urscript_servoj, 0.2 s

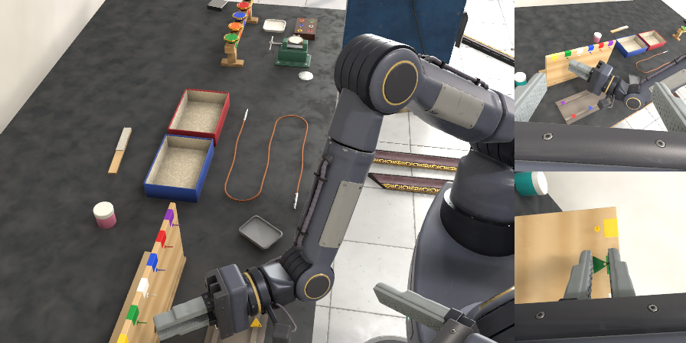R joints -42 71 0 96 7 -63 72, 525 250 931, 79 61 -2, 2 1 100, 16. L joints 39 -25 -20 107 46 88 91, 281 362 1191, 73 -54 -42, -51 -84 19, 110. Torso joints 475. Camera 293 604 1621, 19 -70 -69, -97 -26 0
servoj([-0.7380, 1.2314, 0.0048, 1.6754, 0.1266, -1.1073, 1.2644]) # right
rq_move(218) # right
servoj([0.6720, -0.4326, -0.3442, 1.8755, 0.8078, 1.5399, 1.5841]) # left
rq_move(0) # left
set_torso([0.475])

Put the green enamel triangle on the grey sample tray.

servoj([-0.7377, 1.2345, 0.0083, 1.6786, 0.1363, -1.1185, 1.2657]) # right
rq_move(230) # right
